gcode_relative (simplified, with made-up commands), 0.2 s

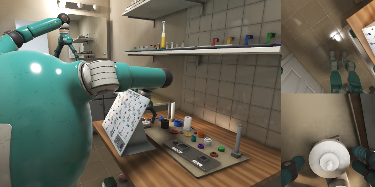R 551 -314 42, 0 -1 -100, -36 93 -1, 68, tips 0 -43 146, 12 42 147, -12 42 147. L 493 193 441, 0 0 -100, 0 -100 0, 126, tips 0 75 145, 12 -74 147, -12 -74 147. Base. Camera -544 -476 463, 96 18 -21, 18 -98 1

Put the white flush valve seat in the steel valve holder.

T1 G91 G1 X0.0 Y0.1 Z-0.8 A0.0 B0.0 C0.0 S68.1
